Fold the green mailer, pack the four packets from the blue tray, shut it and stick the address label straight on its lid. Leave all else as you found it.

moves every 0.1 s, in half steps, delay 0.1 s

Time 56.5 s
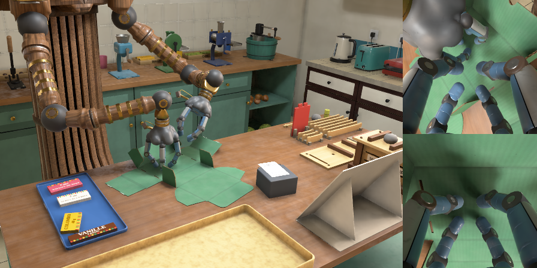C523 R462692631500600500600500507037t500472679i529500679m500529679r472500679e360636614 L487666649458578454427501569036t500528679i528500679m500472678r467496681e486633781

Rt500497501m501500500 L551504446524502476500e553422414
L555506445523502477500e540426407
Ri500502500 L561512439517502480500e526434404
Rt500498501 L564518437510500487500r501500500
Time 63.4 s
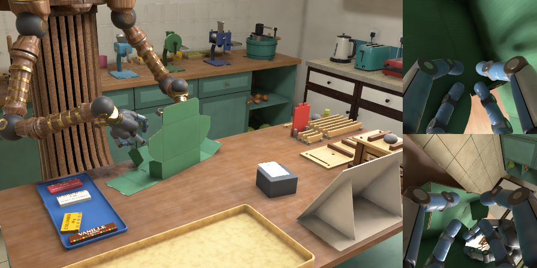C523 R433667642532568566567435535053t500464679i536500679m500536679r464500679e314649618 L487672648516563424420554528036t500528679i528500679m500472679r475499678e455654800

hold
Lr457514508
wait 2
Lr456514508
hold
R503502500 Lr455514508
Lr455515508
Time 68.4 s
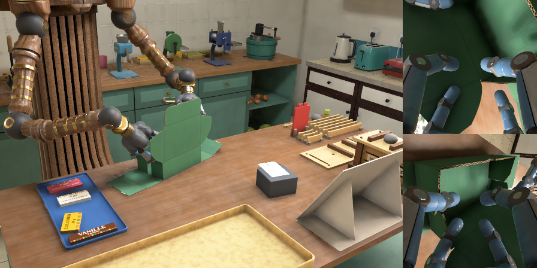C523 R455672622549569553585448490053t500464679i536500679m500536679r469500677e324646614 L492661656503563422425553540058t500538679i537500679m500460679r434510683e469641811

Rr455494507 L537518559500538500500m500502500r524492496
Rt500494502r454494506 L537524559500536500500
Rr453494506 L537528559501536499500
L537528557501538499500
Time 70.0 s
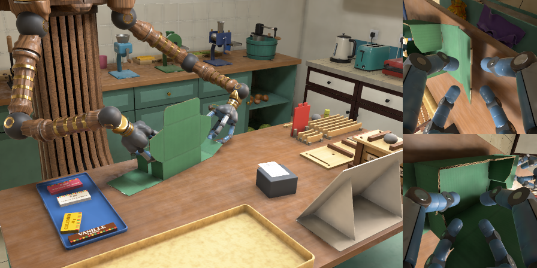C523 R455672622549569553585447490052t500464680i536500679m500536679r467501678e323646614 L516686693449564442476554581056t500538679i537500679m500462679r462500679e485625811

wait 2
Rr450491505
hold
L500502497
hold
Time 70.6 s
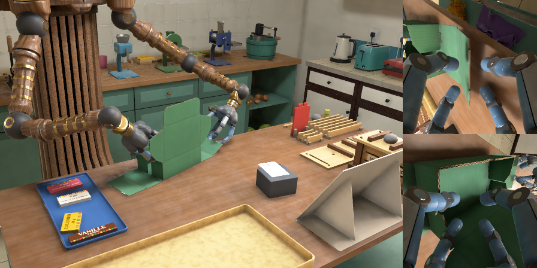C523 R455672622549569553584447490053t500464679i536500679m500536679r467501678e323646614 L516687693450564442477554581056t500538679i537500679m500462679r462500679e485625811

Rt500495502 L499500496
hold
hold
R504530501506498497500 L482494479496500504500
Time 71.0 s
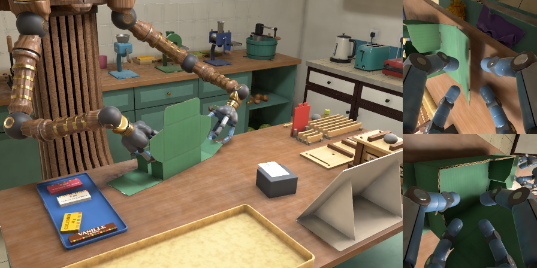C523 R455672622549569553584447490053t500464679i536500679m500536679r467501678e323646614 L516687693450564442477554581056t500538679i537500679m500462679r462500679e485625811

R504528501504498496500r450490505 L466484460493500507500
R503528500504498496500 L466466457493500507500e497508492
R503528500504498496500r450492505 L473452467493500507500e503498500
R503528500504498496500 L470452467e503496500
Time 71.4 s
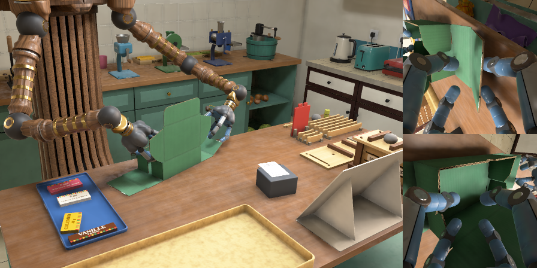C523 R455672622550569552583446491052t500465679i536500679m500536679r466499678e323646615 L511683686447560440474556578056t500538679i537500679m500462679r462500679e484627809

R503528500504498496500 L466460463497500503500e501500496
R501528499 L472468466497500503500e501500493
Rt500494501r451492505 L480476474497500503500r501499500
L489486486
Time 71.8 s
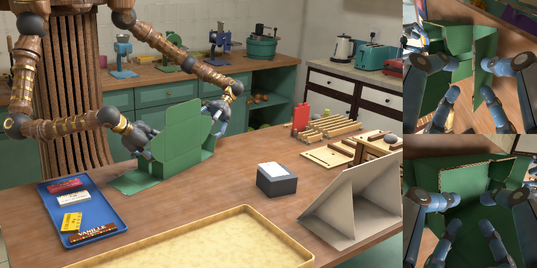C523 R455671622552569551582444493052t500465679i536500679m500536679r466500679e322647616 L505674680446557438473558577056t500538679i537500679m500462679r461501679e485626809

Rt500493501
Rt500493502 Lr502498500
Rr451490505 Lr502497499
Rt500499501i497500499m500497499r488496503 L496496496
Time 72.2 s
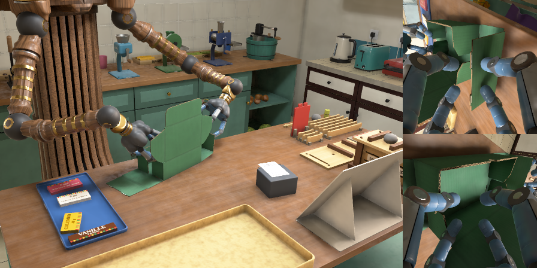C523 R455671622552569551582443493052t500465678i536500679m500536679r466501679e322647616 L504672678446556438472558577056t500538679i537500679m500462679r462501679e485626808

Rt500504499i492500497m500492497r503498499 L487478484
Rt500507497i487500495m500487495r510498496 L477458472
Rt500503499i491500497m500491497r505495498 L469452463497500500500
Rt500498502i498500500m500498500r498493501 L463454460496500501500e511492486
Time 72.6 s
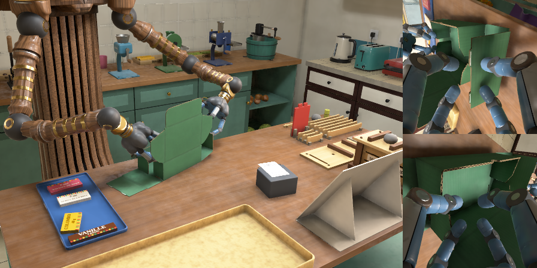C523 R455673621551569551583444492037t500472675i529500676m500529676r474507675e322647616 L502668675446556438472558577056t500538679i537500679m500462679r462500679e486625808

Rt500493503i504500502m500504502r493493503 L459462459r501498500e513492482
Rt500491504i506500502m500506502r491496504 L456470456r500501500e511494475
Ri505500502m500505502r490497505 L456478453500500500500e511496472
Rt500490505i504500502m500504502r489497505 L455484452503500497500
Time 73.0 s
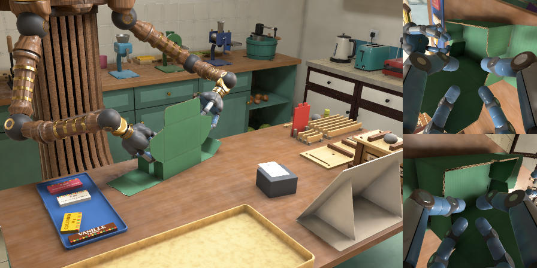C523 R456673621551568553583444492034t500476674i529500677m500530677r478503673e322647616 L493658664445555437472559576056t500538679i537500679m500462679r463499678e489623803

Rt500490504i503500501m500503501 L456490450504500496500
L455496449504500496500
Ri502500500m500502500r489497504 L455504449507500493500e521484459
Rt500490504 L459502459510500490500
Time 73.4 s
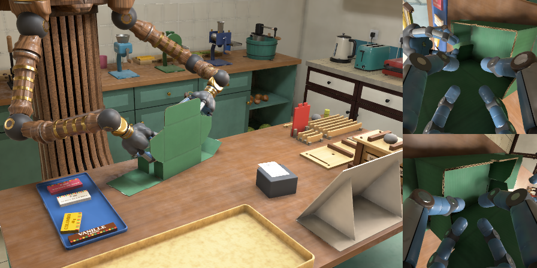C523 R456673622551568553583444492038t500475675i533500678m500533678r477503674e322647616 L484657655446558439474557578056t500538679i537500679m500462679r463500678e492622797

Rr488497505 L486468489
L515434524499498499500
L542436554494500503500e503480542
L556462568494500506500e494490548
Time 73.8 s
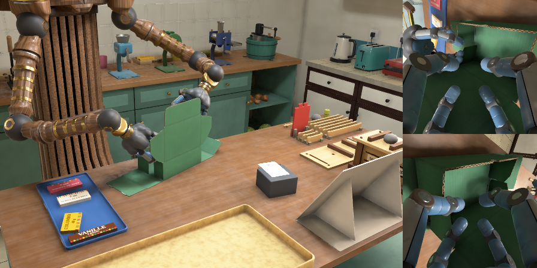C523 R456673621551568553583444492039t500475675i534500678m500534678r477503674e322647616 L481651652449563441476555580056t500538679i537500679m500462679r463500678e496616795

Ri501500501 L562486574e487500549
Rm500501501 L566500575496500504500e483504545
L568508577496502504500e482506541
L565516577496502504500e483508534
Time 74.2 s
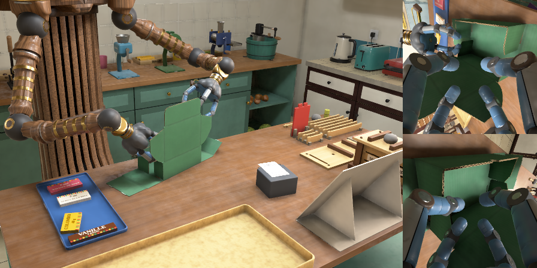C523 R456673622551568553583444492040t500475675i535500679m500534678r477503674e322647616 L495646667448560439474557578056t500538679i537500679m500462679r463500678e493615807

L561532572e483512528
L559546568497500503500e483514520
L555558561497500503500e483518511
L549568555497500503500e484522501
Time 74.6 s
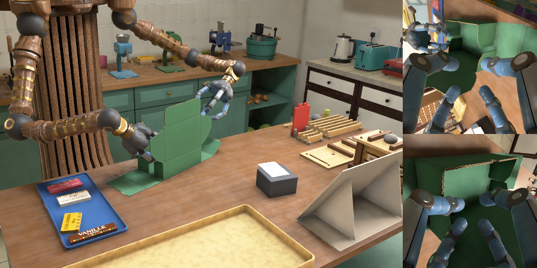C523 R456673622551568553583444492041t500475675i535500679m500535679r477503674e322647616 L508652684446556437473559576056t500538679i537500679m500462679r463500678e489618814

L535582541496500504500e484528490
L520590526496500504500e484532482
L499594501496500504500e485538470
L482586482496500504500
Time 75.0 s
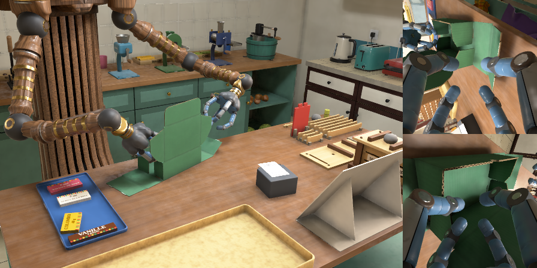C523 R456673622551568553583444492041t500475675i535500679m500535679r477503674e322647616 L517669693444552435471561574056t500538679i537500679m500462679r463500678e484624814

L470556470497500503500
L468522467
L479504479
hold
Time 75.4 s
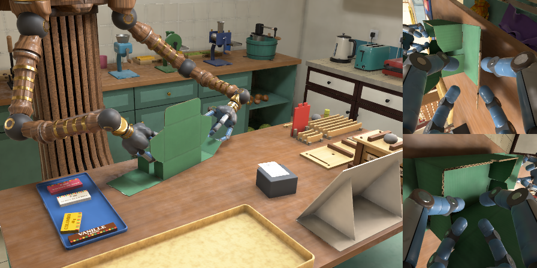C523 R456673622551568553583444492041t500475675i535500679m500535679r477503674e322647616 L512682688442548434469562572056t500538679i537500679m500462679r463500678e481631808

L499498499
L499498499500500500500
L497500497t500503500i503500500m500497500r496500500
R497516506503500497500 L494506494501500499500
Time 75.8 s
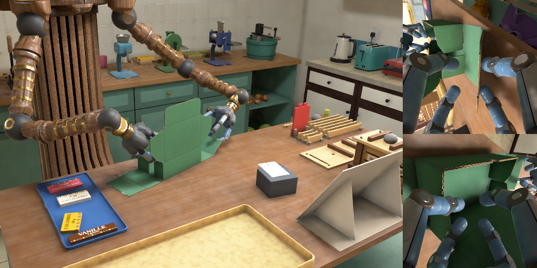C523 R456673622551568553583444492041t500475675i535500679m500535679r477503674e322647616 L511682687443548434469562572057t500539679i538500679m500461679r462500678e480632808

L492512489503500497500m500498500
R499518504501500496500 L489512483504500496500
L484510482504500496500e509496492
R497520506501500496500 L482506482503500497500
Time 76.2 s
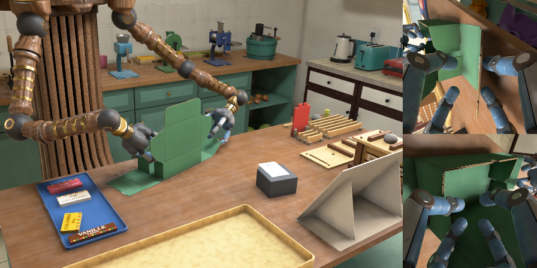C523 R456673622552568552582443493040t500475675i535500679m500535679r477503674e322648616 L509685684444551435471561574062t500541679i540500679m500459679r459500678e481632806

L482498482503500497500
R499520504 L483478480504500496500
L483456480504500496500
L483448480504500496500e517478506
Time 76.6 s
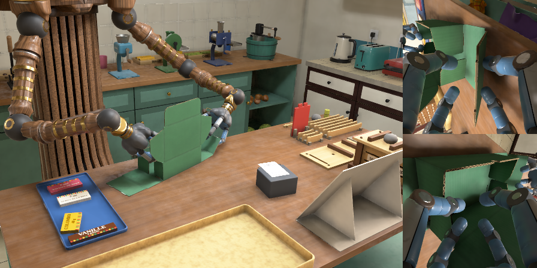C523 R455673622552568552582443493039t500476674i535500679m500535679r477504674e322648617 L506682680445554437472560575062t500541679i540500679m500459679r459500678e482631806

L480446480t500499500e517478503
L477448477r501499501e513484499
L477452474
L475456472r503498500
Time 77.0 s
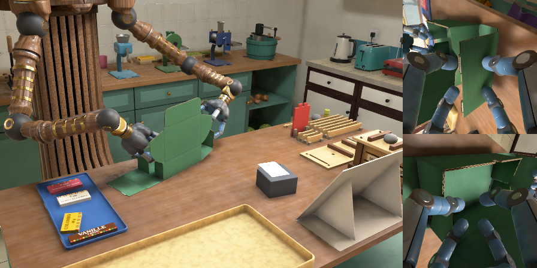C523 R455673621552568552582443493040t500475674i535500679m500535679r476507674e322647617 L502671676446556438473559576061t500541679i540500679m500459679r457501679e485627808

L472458469
L468462465r504497499
L466466463e514490483
L465472462
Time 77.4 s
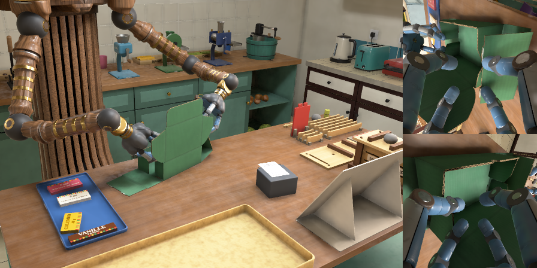C523 R456673622552568552582443493040t500475674i535500679m500535679r476507674e322648617 L496662669446556437473559576061t500540679i540500679m500459679r460500679e487625806

L463478460r500500499
L462484459500500500500r499501500
L461488457501500499500
L462494456503500497500e516490470
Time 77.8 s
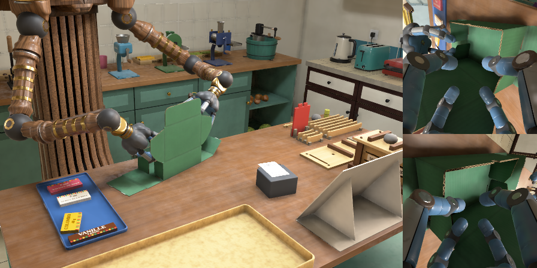C523 R455673622552568552582443493039t500476674i535500679m500535679r477504674e322648617 L489658660446556438473558577061t500540679i540500679m500459679r460499679e489624801

L461498457506500494500r499501500
L461502457509498492500
L463506460510498490500
L477504474
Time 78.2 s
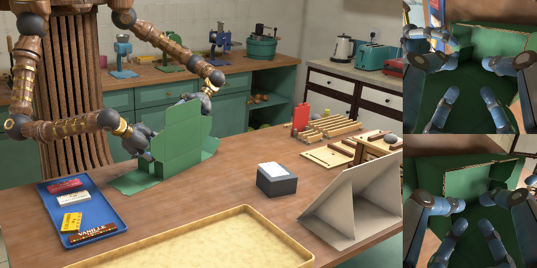C523 R455673622552568552582443493039t500476674i535500679m500535679r477504674e322648617 L481658651449562441475555580061t500540679i540500679m500459679r460500679e493621794

hold
L500500500500500500500
L499500501
hold
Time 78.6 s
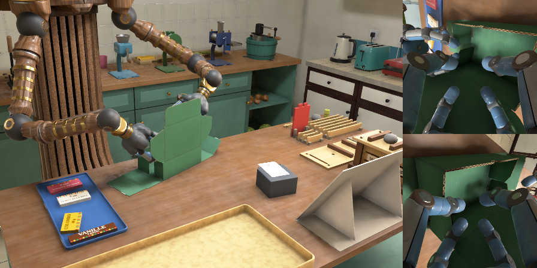C523 R455673622552568552582443493039t500476674i535500679m500535679r477504674e322648617 L479659649450564442476554581061t500540679i540500679m500459679r459500679e494620791

hold
hold
L499500501
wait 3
L517500517e501496513
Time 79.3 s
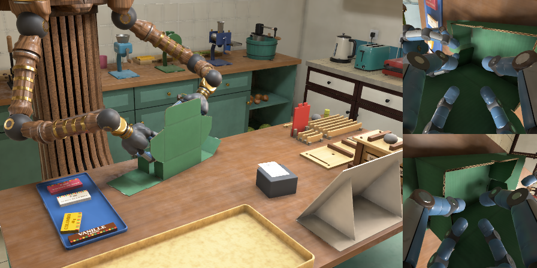C523 R455673622552568552582443493039t500476674i535500679m500535679r477504674e322648617 L479659649450564442476554581061t500540679i540500679m500459679r459500679e494620792

L534502537499500501500e496498527
L542504545497500503500e490504532
L539508543496500504500e489508528
L537516540496500504500
